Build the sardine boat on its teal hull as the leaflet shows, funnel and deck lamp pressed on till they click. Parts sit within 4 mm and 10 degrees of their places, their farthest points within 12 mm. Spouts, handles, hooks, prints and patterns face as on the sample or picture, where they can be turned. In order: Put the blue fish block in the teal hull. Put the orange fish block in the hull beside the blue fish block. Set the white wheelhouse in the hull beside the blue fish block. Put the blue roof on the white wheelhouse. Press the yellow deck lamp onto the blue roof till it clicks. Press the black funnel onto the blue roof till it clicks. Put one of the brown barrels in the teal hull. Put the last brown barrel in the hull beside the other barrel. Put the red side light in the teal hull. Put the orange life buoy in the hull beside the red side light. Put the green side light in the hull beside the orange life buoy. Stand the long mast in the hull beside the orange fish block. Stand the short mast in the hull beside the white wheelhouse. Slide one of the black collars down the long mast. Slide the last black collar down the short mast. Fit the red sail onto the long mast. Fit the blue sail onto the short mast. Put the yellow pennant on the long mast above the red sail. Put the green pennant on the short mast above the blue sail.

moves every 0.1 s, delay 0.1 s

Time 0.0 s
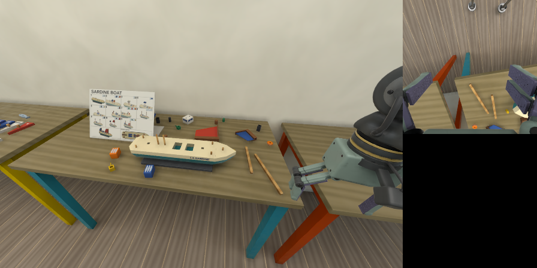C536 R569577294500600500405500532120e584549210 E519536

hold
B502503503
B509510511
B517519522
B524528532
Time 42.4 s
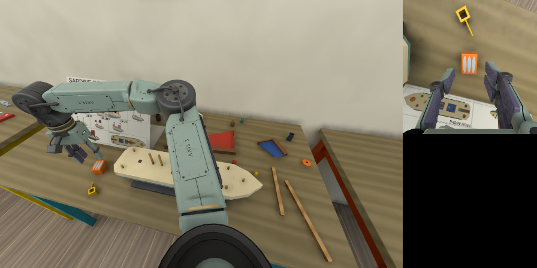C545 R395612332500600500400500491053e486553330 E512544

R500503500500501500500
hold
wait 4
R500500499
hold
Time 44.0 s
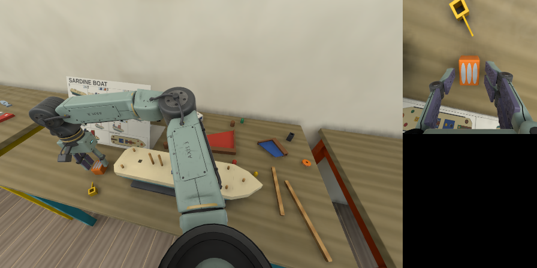C545 R395624332500600499400500493053e486559332 E512544

hold
R500500501500500500460
R500500501500500500460
R500500500500500500460
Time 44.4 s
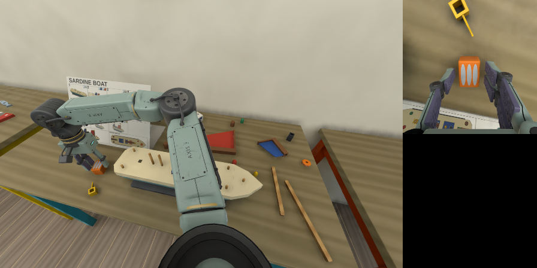C545 R395624332500600499400500493050e486559332 E512544

R500500499500500500460
R500500500500500500460
hold
hold
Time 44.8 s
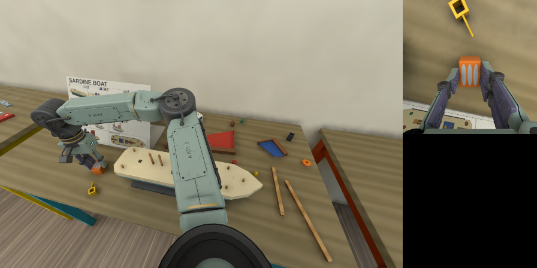C545 R395624332500600499400500493035e486559332 E512544

hold
hold
hold
R500488500
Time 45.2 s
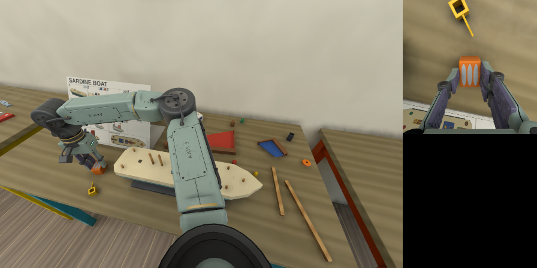C545 R395624332500600499400500493035e486559332 E512544

R502476500
R508462499500501500500
R516454497500502500500
R526449496500502500500
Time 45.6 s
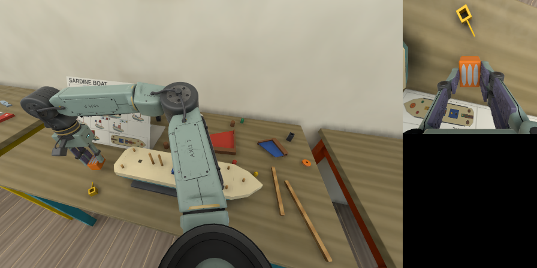C545 R398613332500600500400500494035e487555331 E512544

R534450495500503500500
R538454493500503499500e533485497
R541456493499503499500e534491498
R545462493499504499500e538490495
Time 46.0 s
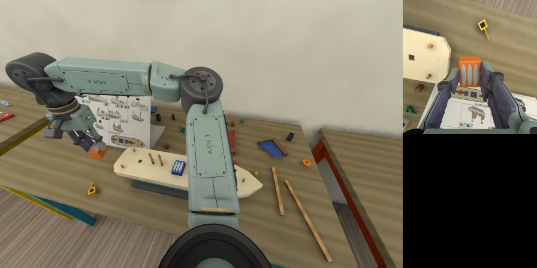C545 R412592329499600500400499498035e500545330 E512544

R550467493499505499500
R554474491500504499500
R556481491499504499500
R558489491499505499500
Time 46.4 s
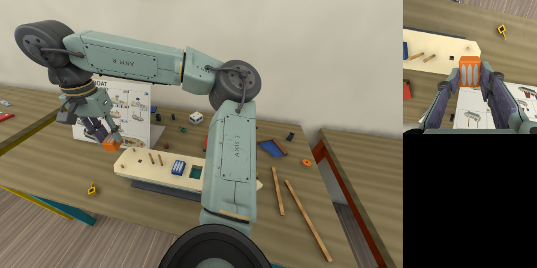C545 R434579326499600501400499505035e519540326 E512544

R559496491499505499500
R560501490499504499500
R561504490499504499500e558506473
R561508490499504499500e557508468
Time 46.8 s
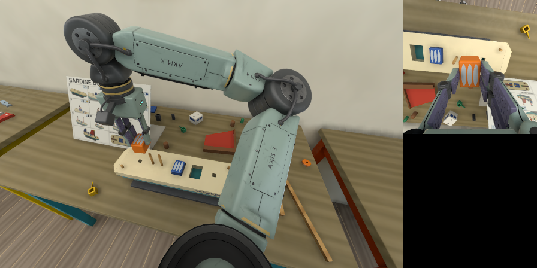C545 R459577323500600500401500511035e542542320 E512544

R560512490499504499500
R558517491499504500500e552520463
R556522492499504500500e550513453
R547528492e542510453
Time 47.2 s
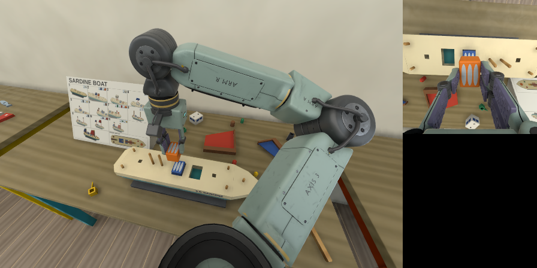C545 R484583319499600500401499517035e566549306 E512544

R534531494500502499500e530515466
R520531497
R508525499
R501515499
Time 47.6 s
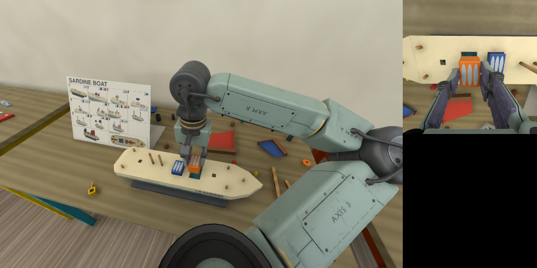C545 R496596317500600499402500520035e580555291 E512544

hold
hold
hold
R500502501496500496500
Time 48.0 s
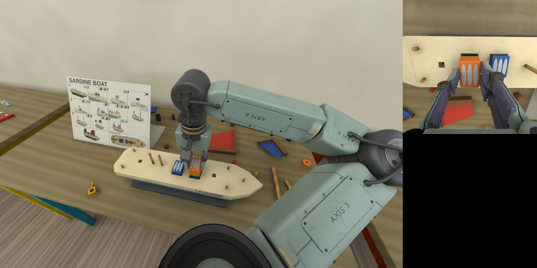C545 R496598317500600499402500520035e580557291 E512544

R499504502492500493500
R497505503491500492500
R497505503493501493500
R498504503496500496500
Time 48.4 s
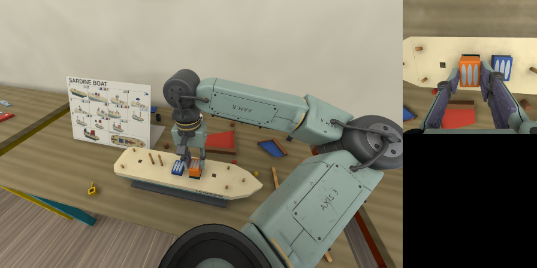C545 R495600318510599489403511519035e576554296 E512544

R498504503
R500504501502500502500
R501506499505501504500
R503509498508501507500
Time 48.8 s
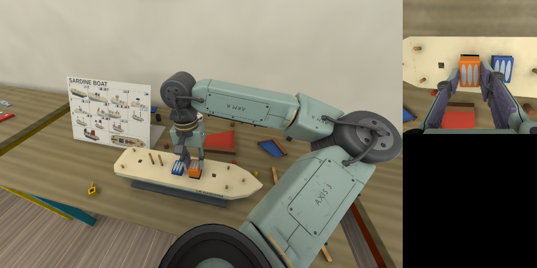C545 R495601318510599488403512519035e574553299 E512544

R503511497510500508500
R503511498507500506500
R502510499504500504500
R501506500
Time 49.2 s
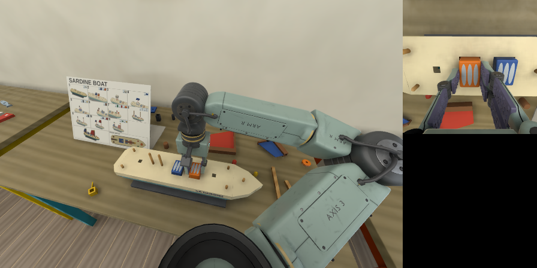C545 R496606317501600499402501520035e580559292 E512544

hold
hold
R500501500500500500511
hold
hold
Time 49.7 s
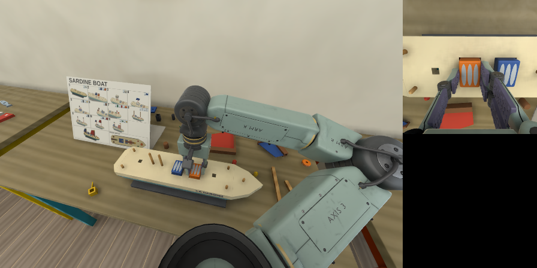C545 R496607317500600499402500520036e582561291 E512544

hold
hold
hold
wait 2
R500490501
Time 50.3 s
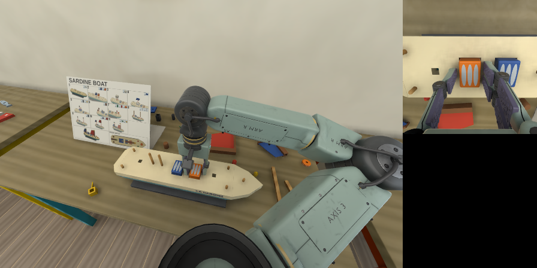C545 R496607317500600499402500520046e582561291 E512544

R500480502
R499477510500502500500
R499481520500503500506
R499487534500505500500
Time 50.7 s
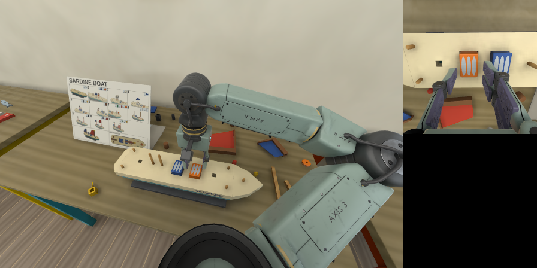C545 R496599320500600500402500522046e581558292 E512544

R499491546500507500512e486490516
R498496555500509500500
R498499559500511499507
R498503561501513499500
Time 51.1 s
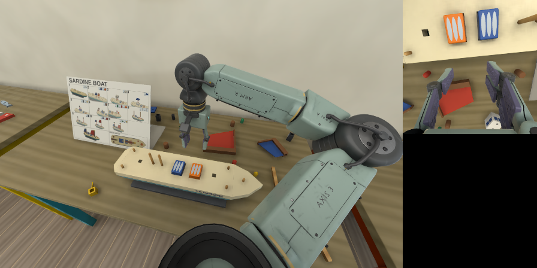C545 R495596340500600499405500532059e575555298 E512544

R498504562501514500509
R498505560501514500500
R498505561501515500500
R498506561502515500500
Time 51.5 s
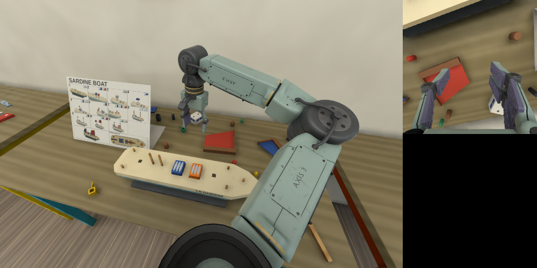C545 R494598365500600498414501551070e565554309 E512544

R498507562502514499500
R498508562502513499500
R498510562502513500500
R498512559502512500500
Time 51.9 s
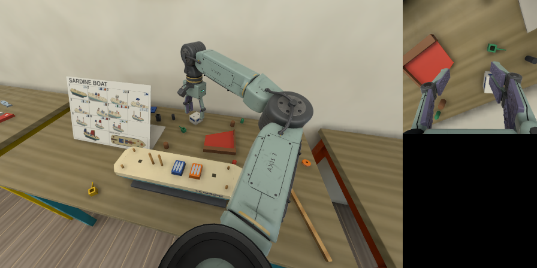C545 R493600391500600498426501567070e550555321 E512544

R498515555501510500500
R498519544501507499500
R499522532502505499500
R499522519
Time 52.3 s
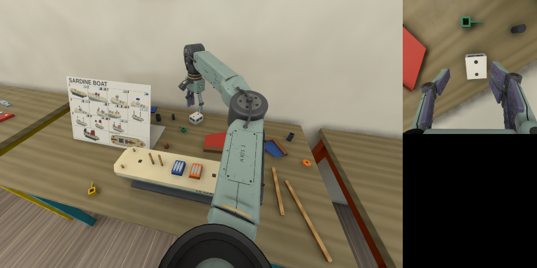C545 R492607411500600498435501576070e531560331 E512544

R500520508
R500513502501501500500
hold
R500501500
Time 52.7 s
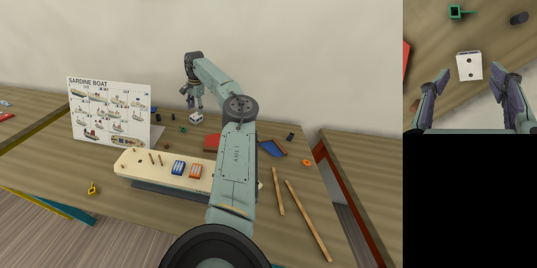C545 R492613415500600500437500578070e527564332 E512544

hold
hold
hold
R501507501500495500500
R501514502500491500500
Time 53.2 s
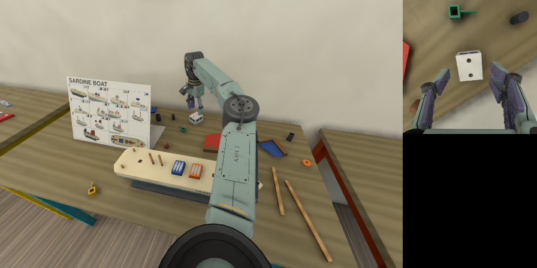C545 R492614415500600500436500577070e528564332 E512544

R501522502500491499500
R500524501500494499500
R500524500
R500520500
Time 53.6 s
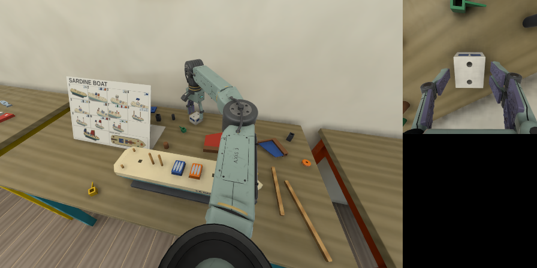C545 R492624415501600499428501570070e528569333 E512544

R500512500
hold
hold
R500499500500500500460
R500500500500500500460
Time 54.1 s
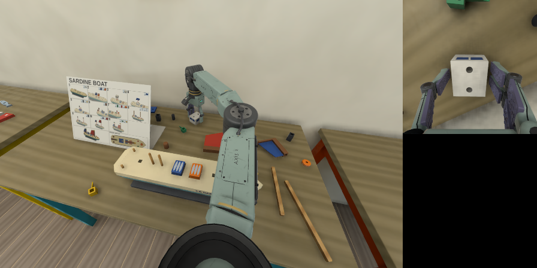C545 R492627415501600500428501570070e529571333 E512544

R500500500500500500460
R500500500500500500460
R500500500500500500460
R500500500500500500460
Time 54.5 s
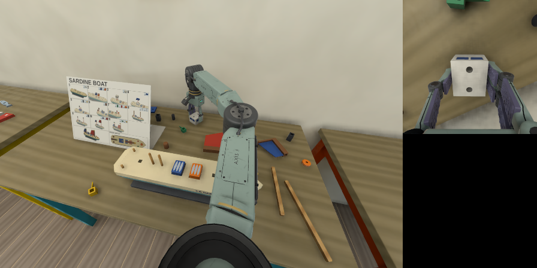C545 R492627415501600500428501570052e529571333 E512544

R500500500500500500490
R500500500500500500490
R500500500500500500490
hold
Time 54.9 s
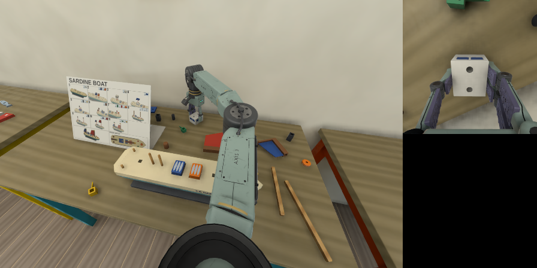C545 R492627415501600500428501570051e529571333 E512544

hold
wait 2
R500489500
R500478499
R497470493500502501500
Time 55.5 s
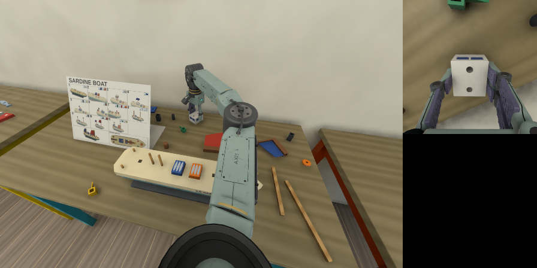C545 R492624415501600500428501570051e529570333 E512544

R494470484500505501500
R490469471500508500500
R487469459499511500500
R483469451499514500500
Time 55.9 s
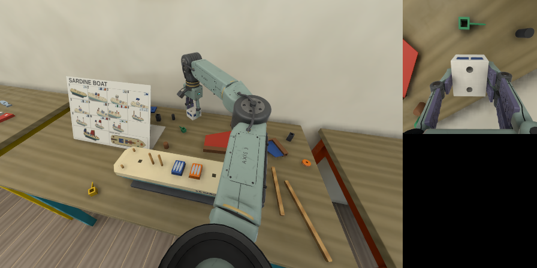C545 R489612406500600500435500576051e534563330 E512544

R483471448499516500500
R482474447499518500500
R481475445498520501500
R480476444498521501500
